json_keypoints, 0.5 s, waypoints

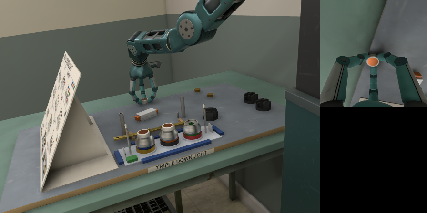R 585 293 853, 0 0 -100, -100 0 0, 27, tips 0 -23 152, 17 10 152, -20 12 152. Base. Camera -470 389 1219, 92 -13 -36, -19 -98 -11
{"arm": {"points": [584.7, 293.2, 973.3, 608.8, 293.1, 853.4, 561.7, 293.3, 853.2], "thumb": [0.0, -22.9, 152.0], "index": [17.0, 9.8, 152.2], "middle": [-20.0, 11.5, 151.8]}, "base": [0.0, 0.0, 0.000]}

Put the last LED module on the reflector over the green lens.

{"arm": {"points": [583.1, 291.3, 1017.9, 598.9, 291.3, 897.8, 566.5, 291.4, 898.0], "thumb": [0.0, -16.0, 149.1], "index": [8.0, 4.8, 148.2], "middle": [-11.0, 6.6, 147.8]}, "base": [-0.2, 0.0, 0.000]}
